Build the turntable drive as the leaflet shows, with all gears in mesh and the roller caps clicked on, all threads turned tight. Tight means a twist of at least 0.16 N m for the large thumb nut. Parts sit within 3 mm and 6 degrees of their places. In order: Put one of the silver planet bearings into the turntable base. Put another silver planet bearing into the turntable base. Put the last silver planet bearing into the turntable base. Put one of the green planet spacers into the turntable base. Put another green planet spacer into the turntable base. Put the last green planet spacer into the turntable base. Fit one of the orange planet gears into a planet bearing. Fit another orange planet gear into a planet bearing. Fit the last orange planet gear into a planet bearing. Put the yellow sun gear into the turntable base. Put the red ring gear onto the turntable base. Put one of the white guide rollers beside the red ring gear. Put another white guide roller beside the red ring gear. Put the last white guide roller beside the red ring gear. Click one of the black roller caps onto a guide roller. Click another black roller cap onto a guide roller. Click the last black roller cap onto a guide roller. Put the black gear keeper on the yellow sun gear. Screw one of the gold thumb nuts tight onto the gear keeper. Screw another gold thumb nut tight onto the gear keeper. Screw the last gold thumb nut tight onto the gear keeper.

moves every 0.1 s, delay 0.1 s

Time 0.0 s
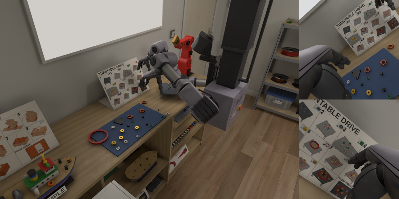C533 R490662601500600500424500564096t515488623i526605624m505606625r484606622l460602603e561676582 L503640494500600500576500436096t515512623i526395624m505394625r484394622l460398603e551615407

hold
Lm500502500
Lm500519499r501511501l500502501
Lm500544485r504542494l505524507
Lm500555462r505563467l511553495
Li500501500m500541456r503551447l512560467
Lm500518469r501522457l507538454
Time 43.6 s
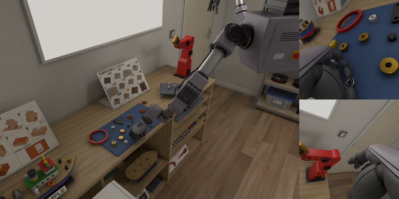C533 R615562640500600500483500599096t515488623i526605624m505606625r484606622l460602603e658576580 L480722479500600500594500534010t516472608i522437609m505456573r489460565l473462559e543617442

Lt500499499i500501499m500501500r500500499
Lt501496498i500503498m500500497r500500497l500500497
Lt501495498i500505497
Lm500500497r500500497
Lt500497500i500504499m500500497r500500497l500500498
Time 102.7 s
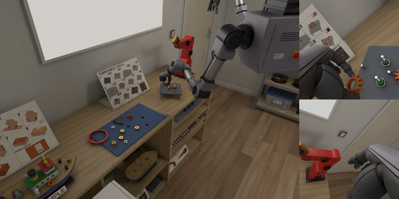C533 R615562640500600500483500599096t515488623i526605624m505606625r484606622l460602603e658576580 L533690599501600500573500432018t514476624i522432625m505455562r488458556l472460551e578650505

L510514511500497500500
L503511503
L501505501500499500500
L500501500
hold
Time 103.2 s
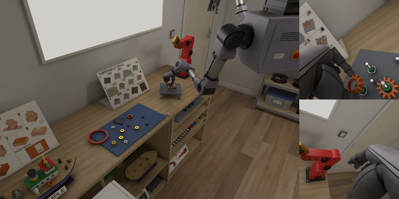C533 R615562640500600500483500599096t515488623i526605624m505606625r484606622l460602603e658576580 L539694605500600500578500437018t514476624i522432625m505455562r488458556l472460551e585650512

hold
hold
L499501500500501500500
L499503500
L500505500
L501506500
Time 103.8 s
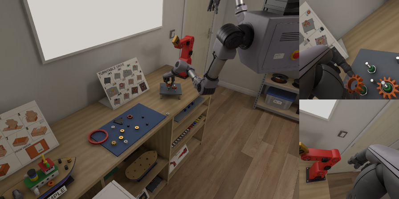C533 R615562640500600500483500599096t515488623i526605624m505606625r484606622l460602603e658576580 L539695605500600500578500437018t514476624i522432625m505455562r488458556l472460551e585650512

L500506500
L500506500
L500506500
L500506500
L500505500
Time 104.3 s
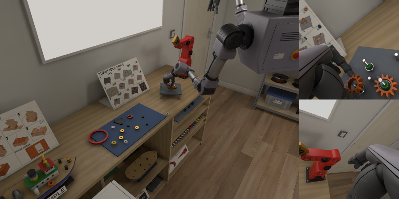C533 R615562640500600500483500599096t515488623i526605624m505606625r484606622l460602603e658576580 L539698605500600500578500437018t514476624i522432625m505455562r488458556l472460551e585650512

L500505500
L500506500
L500506500
L500505500
L500504500
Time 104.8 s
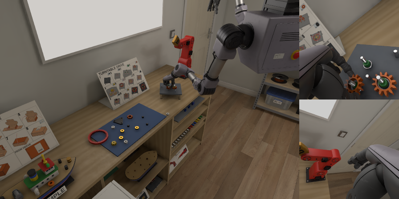C533 R615562640500600500483500599096t515488623i526605624m505606625r484606622l460602603e658576580 L539701605500600500578500437018t514476624i522432625m505455562r488458556l472460551e585650512

L500504500
L500503500
L500503500
L500504500
L500504500
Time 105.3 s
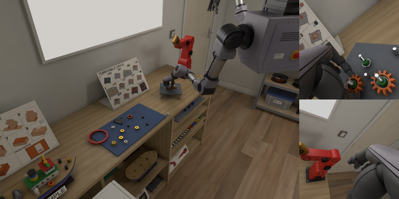C533 R615562640500600500483500599096t515488623i526605624m505606625r484606622l460602603e658576580 L539703605500600500578500437018t514476624i522432625m505455562r488458556l472460551e585650512

hold
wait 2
Lt501492499i499508499
Lt500501500i500501500
Li500499500
hold
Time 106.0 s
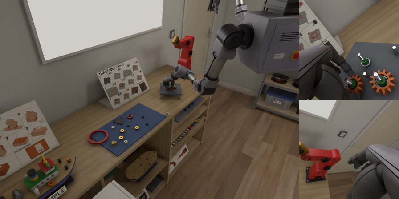C533 R615562640500600500483500599096t515488623i526605624m505606625r484606622l460602603e658576580 L539704605500600500578500437020t514478624i522431626m505455562r488458556l472460551e585650512

Lt501500500i500499500
Lt500501500i500499500
Lt500505500i500495500m500500501
Lt500506500i500494500m500501505r500501505l500501504
Lt500504500m500501506
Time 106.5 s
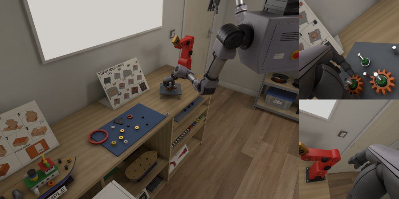C533 R615562640500600500483500599096t515488623i526605624m505606625r484606622l460602603e658576580 L539704605500600500578500437025t514481624i523427626m505455563r488458556l472460551e585650512

Li500499500m500500506r500501505l500501504
Lt501499500m500500506r500501505l500501504
Lm500501505r500501505l500501504
L500496500m500501504l500501504
L500489500
